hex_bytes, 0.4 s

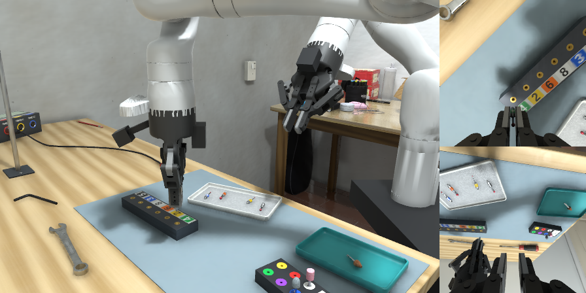R 142 139 630, -41 76 -50, 77 0 -64, 15. L -74 250 550, 1 100 0, 0 0 100, 6. Camera 333, 0 29 96, 100 0 0

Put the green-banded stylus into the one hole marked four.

800800800800800800D307FF80081280F8167FBFFF
